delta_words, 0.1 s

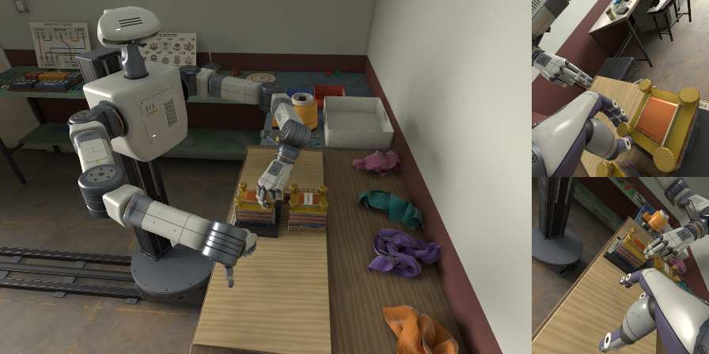R -88 664 515, 0 100 0, 11 0 99, 96, tips 15 -10 123, 24 103 125, 6 105 125, -10 40 66, -21 39 60. L 1 674 757, 0 100 0, 64 0 77, 22, tips 16 -27 124, 24 -64 126, 6 -64 125, -10 -42 56, -22 -42 51. Base. Camera 807, -1 61 79, 100 2 0

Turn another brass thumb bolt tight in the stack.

R left 1 near 1t500500500i500502500m500500500r500500500l500500500 L right 0 ccw 24 open 15t499507500i500490499m500492500r500502504l500501504 B500500500
